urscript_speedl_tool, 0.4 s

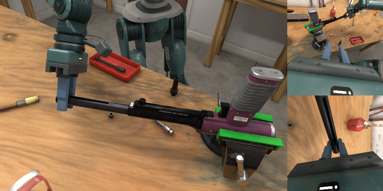R -155 393 359, -9 82 -57, -14 -58 -80, 21. L 351 194 579, -71 54 -45, -54 1 84, 24. Base. Camera 514, 4 70 71, 100 -6 0

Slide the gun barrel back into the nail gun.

speedl(in_tool([0.022, -0.001, -0.001, 0.00, 0.00, 0.00]), a=5) # right
rq_move(255) # right
speedl(in_tool([0.000, 0.000, 0.000, 0.00, 0.00, 0.00]), a=5) # left
rq_move(198) # left
set_base([0.000, 0.000, 0.000])
